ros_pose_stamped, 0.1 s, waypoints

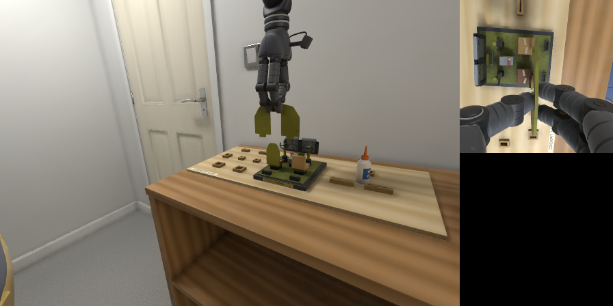R 712 -141 222, -4 1 -100, -100 5 5, 0, tips 0 -12 176, 15 9 178, -15 10 178. Base. Camera 170 -375 277, 77 56 -30, 57 -82 -7
pose: {position: {x: 0.7117, y: -0.1412, z: 0.2219}, orientation: {x: 0.690, y: -0.724, z: -0.018, w: 0.014}}
gripper: {position: 0.0000}
thumb: {thumb_x: 0.0000, thumb_y: -0.0124, thumb_z: 0.1761}
index: {index_x: 0.0152, index_y: 0.0089, index_z: 0.1782}
middle: {middle_x: -0.0152, middle_y: 0.0100, middle_z: 0.1778}
base: {forward: 0.0000, left: 0.0000, turn_left: 0.000}

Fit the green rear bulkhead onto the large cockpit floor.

pose: {position: {x: 0.6820, y: -0.1703, z: 0.1768}, orientation: {x: 0.693, y: -0.720, z: -0.017, w: 0.017}}
gripper: {position: 0.0007}
thumb: {thumb_x: 0.0000, thumb_y: -0.0039, thumb_z: 0.1722}
index: {index_x: 0.0152, index_y: 0.0019, index_z: 0.1753}
middle: {middle_x: -0.0152, middle_y: 0.0041, middle_z: 0.1756}
base: {forward: 0.0000, left: 0.0000, turn_left: -0.001}
